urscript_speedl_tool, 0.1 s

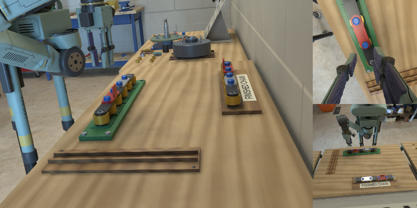R -176 197 972, 0 100 0, 88 0 -48, 32. Base. Camera 380, -3 33 94, 100 9 0

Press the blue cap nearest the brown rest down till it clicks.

speedl(in_tool([0.000, 0.000, 0.000, 0.00, 0.00, 0.00]), a=5)
rq_move(186)
set_base([0.000, 0.000, 0.00])
